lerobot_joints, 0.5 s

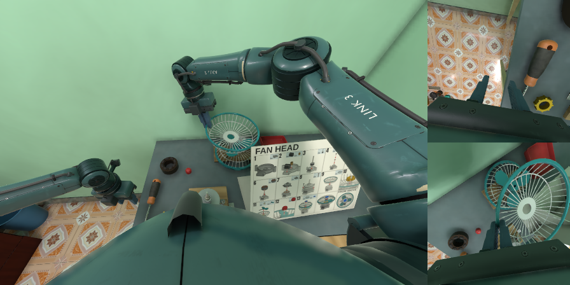R joints 100 -2 -116 53 -71 93 -106, 535 -47 1002, -11 -28 -95, -38 -87 30, 6. L joints 58 65 -91 116 64 -70 46, 349 282 822, 0 0 -100, -16 -99 0, 42. Torso joints 445. Base. Head -8 48. Camera 107 -11 1371, 66 -9 -74, -14 -99 0
{"right_j1.pos": 100.0, "right_j2.pos": -1.7, "right_j3.pos": -115.5, "right_j4.pos": 53.5, "right_j5.pos": -71.4, "right_j6.pos": 92.7, "right_j7.pos": -105.9, "right_grip.pos": 6, "left_j1.pos": 58.2, "left_j2.pos": 65.2, "left_j3.pos": -90.6, "left_j4.pos": 115.8, "left_j5.pos": 63.9, "left_j6.pos": -69.8, "left_j7.pos": 46.2, "left_grip.pos": 38, "t1.pos": 444.8, "forward.pos": 0.0, "left.pos": 0.0, "turn_left.pos": 0.0, "pan.pos": -8.1, "tilt.pos": 47.9}

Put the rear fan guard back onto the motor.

{"right_j1.pos": 101.9, "right_j2.pos": -4.9, "right_j3.pos": -113.2, "right_j4.pos": 64.2, "right_j5.pos": -62.0, "right_j6.pos": 90.7, "right_j7.pos": -69.9, "right_grip.pos": 0, "left_j1.pos": 58.2, "left_j2.pos": 65.2, "left_j3.pos": -90.6, "left_j4.pos": 115.9, "left_j5.pos": 63.9, "left_j6.pos": -69.9, "left_j7.pos": 46.3, "left_grip.pos": 38, "t1.pos": 444.6, "forward.pos": -0.1, "left.pos": 0.0, "turn_left.pos": 0.0, "pan.pos": -8.1, "tilt.pos": 47.9}
